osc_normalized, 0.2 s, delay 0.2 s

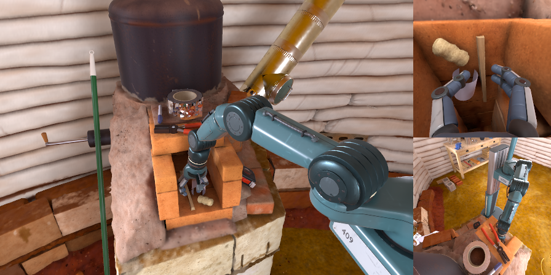R 388 -476 109, 15 -13 -98, 99 2 15, 34, tips 0 -27 122, 10 22 123, -10 22 123. Camera 514 247 795, -20 -82 -54, -97 25 0

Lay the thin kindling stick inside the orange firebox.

[-0.045, 0.161, 0.224, 0.048, 0.041, -0.037, 0.43, 0.000, 0.000, 0.000, 0.000, 0.000, 0.000, 0.000, 0.000, 0.000]
